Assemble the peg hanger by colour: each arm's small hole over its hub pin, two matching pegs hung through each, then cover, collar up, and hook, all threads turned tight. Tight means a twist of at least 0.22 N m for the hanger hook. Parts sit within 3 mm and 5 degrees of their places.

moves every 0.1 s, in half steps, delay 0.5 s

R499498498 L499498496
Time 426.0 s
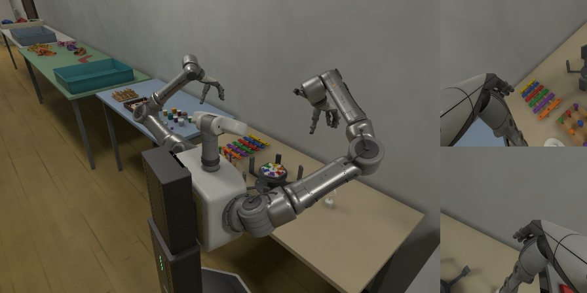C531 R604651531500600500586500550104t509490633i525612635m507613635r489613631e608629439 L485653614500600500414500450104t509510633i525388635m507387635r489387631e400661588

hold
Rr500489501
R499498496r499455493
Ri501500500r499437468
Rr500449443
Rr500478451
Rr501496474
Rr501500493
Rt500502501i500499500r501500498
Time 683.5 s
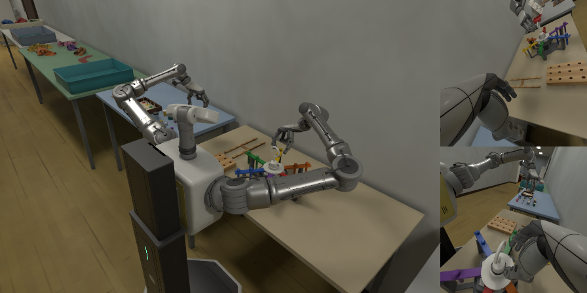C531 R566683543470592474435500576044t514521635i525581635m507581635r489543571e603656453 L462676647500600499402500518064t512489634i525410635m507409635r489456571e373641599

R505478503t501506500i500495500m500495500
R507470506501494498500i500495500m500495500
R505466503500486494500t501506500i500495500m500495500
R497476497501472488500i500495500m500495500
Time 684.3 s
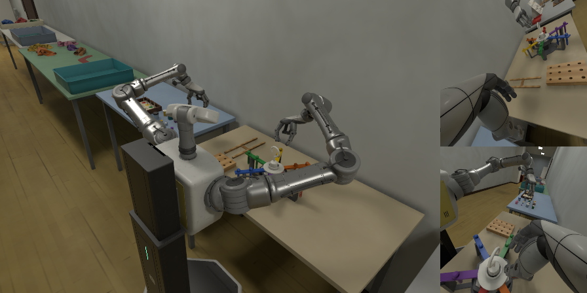C531 R568675545472592473433501574034t514526635i525576635m507576635r489543571e602652457 L462676647500600500402500518064t512489634i525410635m507409635r489456571e373641599

R468498471521416475500e491496527
R473498470522422479500e494486509
R478498473521432485500m500501500e495478495
R485502477517448490500e500490492
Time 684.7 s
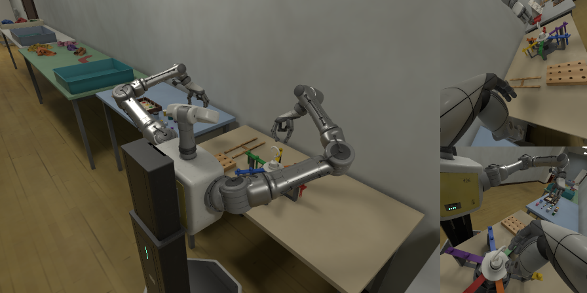C531 R566673543498596472410510543024t515532634i525572635m507572635r489543571e599648465 L462676647500600499402500518064t512489634i525410635m507409635r489456571e373641599

R490510483512464495500e501492490
R494526490507482498500e501492488
R497540495502494499500e504508493
R499538496e506520500
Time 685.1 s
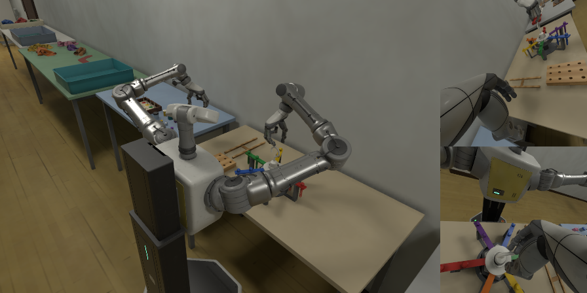C531 R561673538526596496404525488025t515530634i525571635m507571635r489543572e597646470 L462676647500600499402500518064t512489634i525410635m507409635r489456571e373641599

R501530498499506502500e504516499
R498516499499532502500
R496506501500560500500
R496500501502582499500
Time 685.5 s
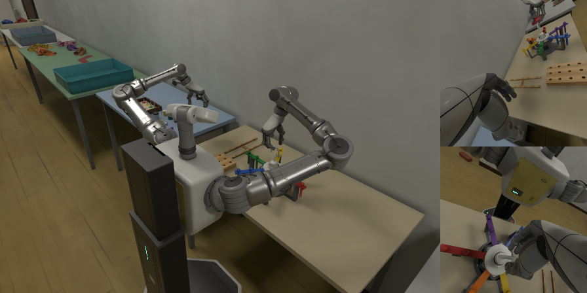C531 R559677536530595510410531469025t515530634i525571635m507572635r489543572e597643467 L462676647500600499402500518064t512489634i525410635m507409635r489456571e373641599

R495498503502596501500e505492464
R497498503502602501500
R499498504502604501500m500499500
R501498504502604501500
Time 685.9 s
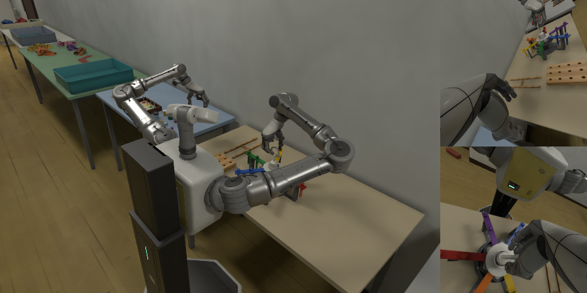C531 R559683537530595504406531484025t515530634i525571635m507572635r489543572e599645465 L462676647500600499402500518064t512489634i525410635m507409635r489456571e373641599

R503498505502602501500
R503498503502602501500
R505498503502604501500e488462482
R506498502502604499500
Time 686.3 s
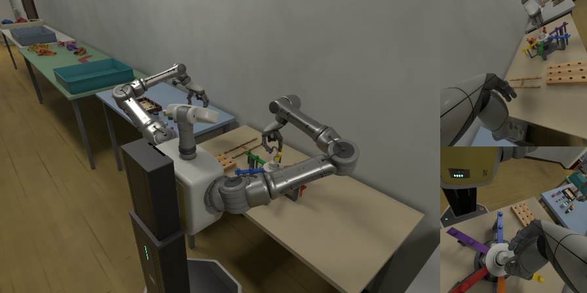C531 R558683537527595483419532550026t515529634i525571635m507572635r489543572e599642457 L462676647500600499402500518064t512489634i525410635m507409635r489456571e373641599

R506498500501602498500
R506498500500602500500t500502499
R507498498500602500500
R507498496501602498500e480464522
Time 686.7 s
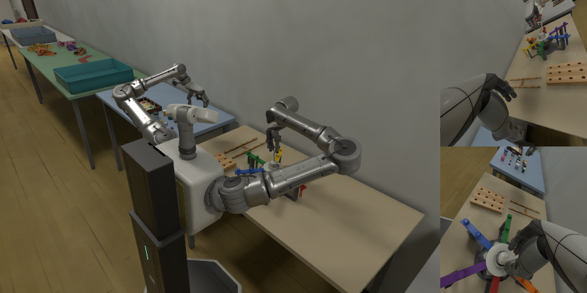C531 R558683538507595469478532592026t515529634i525571635m507572635r489543572e598636451 L462676647500600499402500518064t512489634i525410635m507409635r489456571e373641599

R507498496501604498500t500502500
R506498493501604498500
R506498493501600498500e469454531
R504498493500586500500e466454528
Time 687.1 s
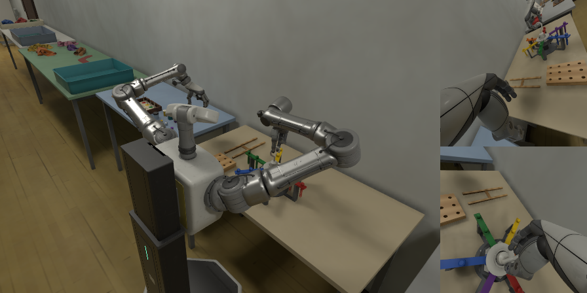C531 R558683539483595473549532581026t515529634i525571635m507572635r489543572e595628450 L462676647500600499402500518064t512489634i525410635m507409635r489456571e373641599

R502498494498568499500
R501498496498538499500
hold
R501498496
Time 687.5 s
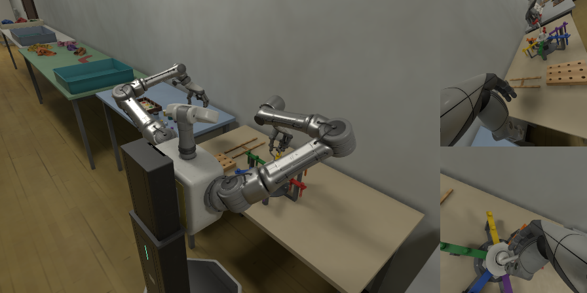C531 R559683539470595493592531523026t515529634i525571635m507572635r489543572e591621455 L462676647500600499402500518064t512489634i525410635m507409635r489456571e373641599

R501498496500500500500
R499498498500496500500
R498494499500474500500
R498488501500446500500
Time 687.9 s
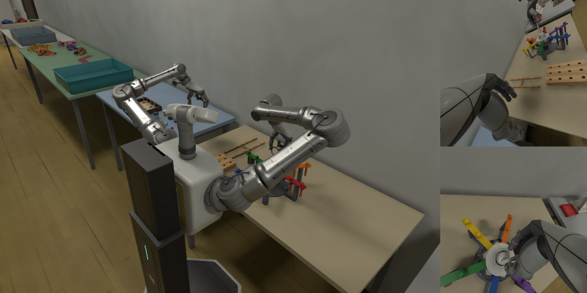C531 R560683539469595505594531484026t515529634i525571635m507572635r489543572e585614459 L462676647500600499402500518064t512489634i525410635m507409635r489456571e373641599

R496482501502416501500
R494474500502396501500t500499500e521526466
R494472500502386501500e521528468
R492472500502384501500e521532475
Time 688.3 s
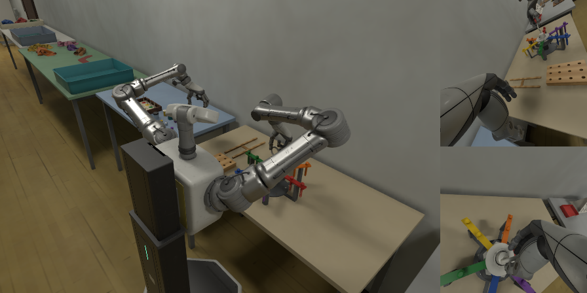C531 R559683539469595504594531487025t515530634i525571635m507572635r489543572e585614459 L462676647500600499402500518064t512489634i525410635m507409635r489456571e373641599

R492476498502386501500e522536481
R493482496500386500500e522538489
R491490494499386502500e521540499
R491496494499386502500e518540509
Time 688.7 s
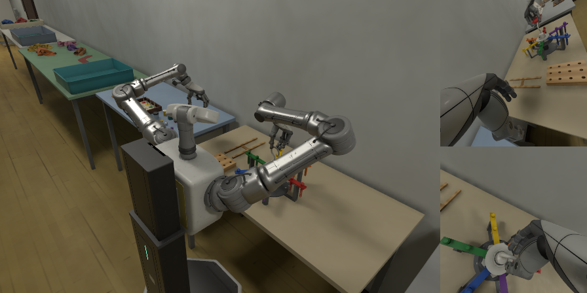C531 R559678539473595484582531548025t515530634i525571635m507571635r489543572e589618454 L462676647500600499402500518064t512489634i525410635m507409635r489456571e373641599

R494498492501386502500
R494498490499384502500
R497500489499384502500
R499502489499386502500
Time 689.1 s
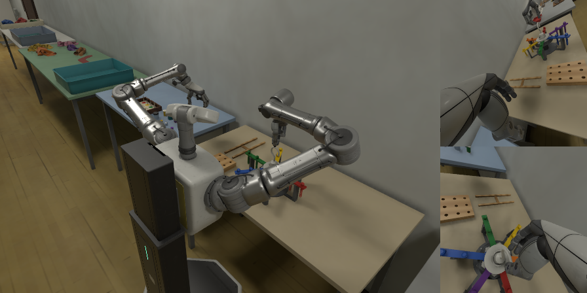C531 R558674538496595469516531594025t515530634i525571635m507571635r489543572e594625449 L462676647500600499402500518064t512489634i525410635m507409635r489456571e373641599

R501508490498386501500e504534549
R501516490498390499500
R501524490498402499500
R502530492498424499500
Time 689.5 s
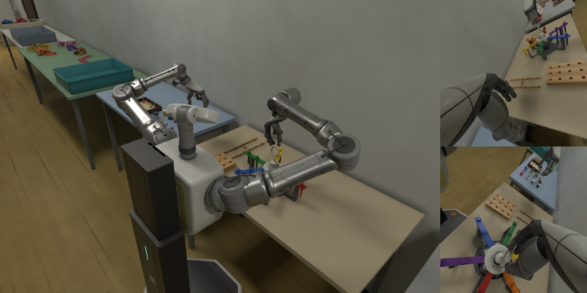C531 R558674537521595477438531572025t515530634i525571635m507571635r489543572e597634452 L462676647500600499402500518064t512489634i525410635m507409635r489456571e373641599

R502528494498456499500
R499522496498490499500
R499514498500530500500
R498506501500562500500
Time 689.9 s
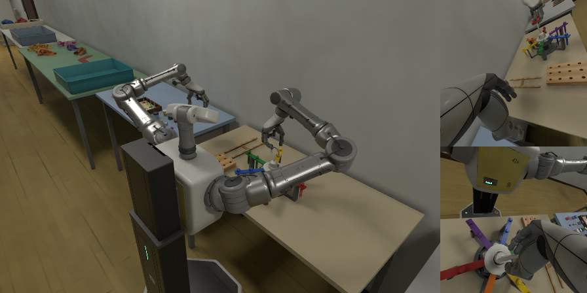C531 R558677537531595501405531501025t515530634i525571635m507571635r489543572e598642461 L462676647500600499402500518064t512489634i525410635m507409635r489456571e373641599

R495502503500590500500e503480466
R495500505500608500500
R497498505502614501500
R501498504502614501500e495462457
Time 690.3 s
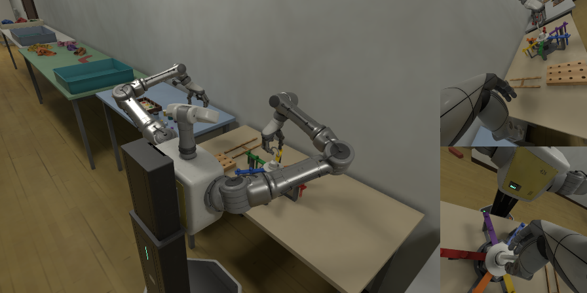C531 R559682537530595507407531479025t515530634i525571635m507571635r489543572e599648466 L462676647500600499402500518064t512489634i525410635m507409635r489456571e373641599

R503496505502616501500
R503496505502616501500m500501500
R505498503502616499500t500501500
R508498502502614499500
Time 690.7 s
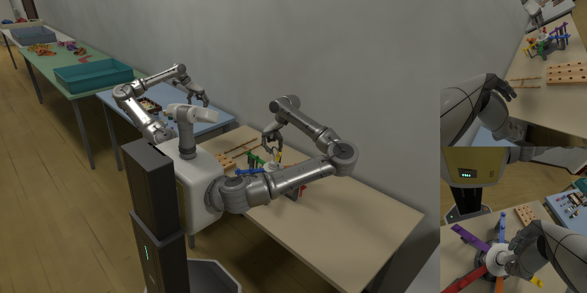C531 R558683537528595485416532544026t515529634i525571635m507571635r489543572e600644459 L462676647500600499402500518064t512489634i525410635m507409635r489456571e373641599

R508498500502614499500
R509498498502616499500t500502500
R507498498501616498500m500499500e478456521
R507498496500614500500
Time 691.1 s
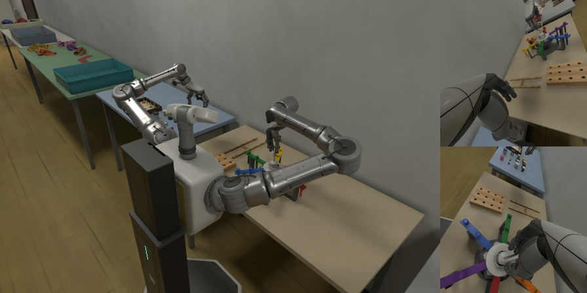C531 R558683538506595469480532593027t515529634i525571635m507572635r489543572e598636451 L462676647500600499402500518064t512489634i525410635m507409635r489456571e373641599

R508498494500614500500
R506498493501612498500m499499500
R504498493499594498500e475464533
R502498494498570499500
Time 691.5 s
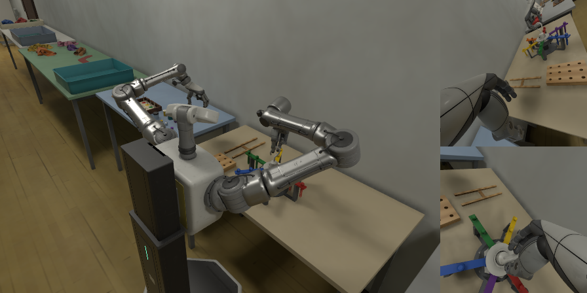C531 R558683539481595475558531575026t515529634i525571635m507572635r489543572e595629451 L462676647500600499402500518064t512489634i525410635m507409635r489456571e373641599

R502498494500538500500t500502499
R499498496500512500500t501503499
hold
hold
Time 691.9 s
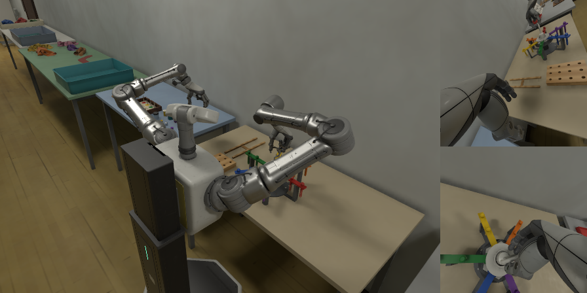C531 R559683539469595498595531507026t515529635i525571635m507572636r489543572e590620456 L462676647500600499402500518064t512489634i525410635m507409635r489456571e373641599

R498494499500472500500m501500499
R498488501500442500500
R498482501500416500500
R496476501500396500500t500499500
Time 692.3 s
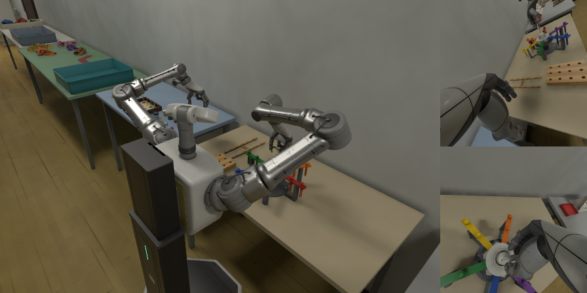C531 R560683539469595506594531483026t515530634i525571635m506572636r489543572e587616459 L462676647500600499402500518064t512489634i525410635m507409635r489456571e373640599

R492472500502388501500e519526468
R490472499502386501500
R490476497500386500500t500499500
R493482496499386502500
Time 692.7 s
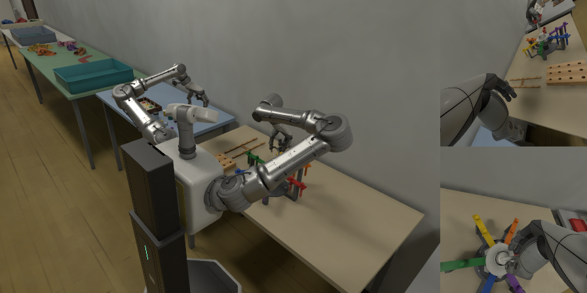C531 R559681539469595496594531512023t515531634i525571635m507571635r489543572e589618458 L462676647500600499402500518064t512489634i525410635m507409635r489456571e373640599

R493490494501384502500
R494496492501386502500
R494498490499386502500e514538518
R494498490499386502500e511538530
